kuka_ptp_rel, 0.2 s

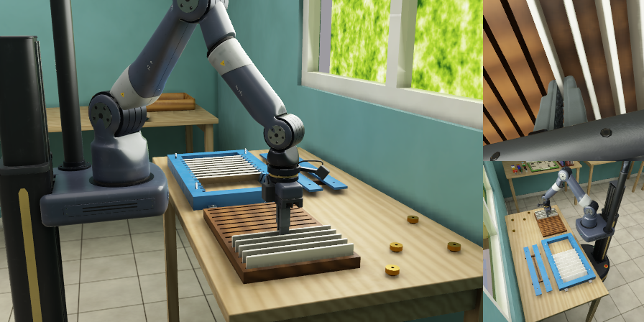R joints 45 49 89 0 42 -45, 383 -323 21, 0 0 -100, -1 -100 0, 5. Torso joints 524. Base. Camera 5 -1312 448, 27 93 -24, 96 -28 0

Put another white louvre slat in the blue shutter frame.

PTP_REL {A1 0.01, A2 -0.26, A3 0.02, A4 0.00, A5 0.23, A6 -0.01}
GRIP(0.0)
